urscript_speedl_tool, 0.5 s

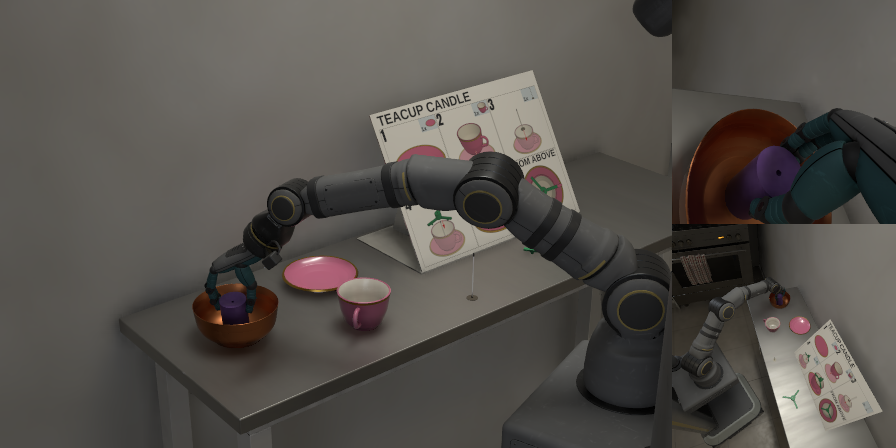R -185 879 1592, 0 100 1, -96 0 29, 36, tips 12 12 104, 17 61 105, 3 60 105. Base. Camera 940, -1 42 91, 100 2 0

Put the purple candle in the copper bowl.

speedl(in_tool([0.000, 0.000, 0.003, 0.00, 0.00, 0.00]), a=5)
rq_move(126)
set_thumb([-0.003, -0.031, 0.004])
set_index([0.001, 0.022, 0.003])
set_middle([-0.001, 0.013, 0.004])
set_base([0.000, 0.000, 0.000])
